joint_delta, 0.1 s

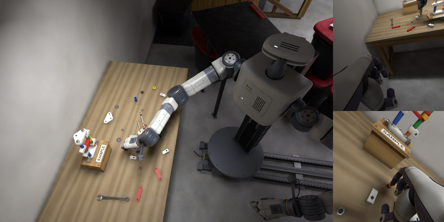R joints 64 17 -51 59 13 -91 74, 742 -239 51, 4 -4 -100, 67 -74 6, 29, tips 16 16 107, 16 78 108, 6 43 74, -10 40 66, -21 39 59. L joints 67 95 -71 119 112 -47 -2, 430 338 139, -11 -33 -94, -92 39 -3, 16, tips 18 -26 107, 17 -68 108, 6 -44 74, -10 -40 66, -21 -39 59. Torso joints 608. Base. Camera 833 285 1157, -30 -47 -83, -81 59 -4

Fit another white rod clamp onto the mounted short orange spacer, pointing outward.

R501493499486498509501501t500500500i500500500m500500500r500500499l500500499 L500500500499500500500499t500500500i501500500m500500499r500500500l500500500 B500500500
